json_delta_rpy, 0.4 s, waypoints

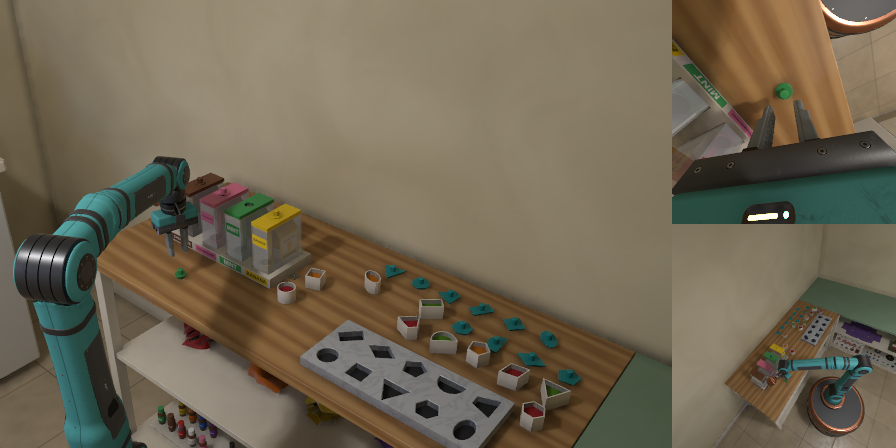R 377 373 90, 0 0 -100, -100 -9 0, 27. Base. Camera -104 -1220 1103, 45 74 -50, 86 -51 2

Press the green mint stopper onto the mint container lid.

{"arm": {"position": {"x": -0.8, "y": -0.2, "z": -7.4}, "rotation": {"roll": 0.1, "pitch": 0.0, "yaw": 0.0}}}
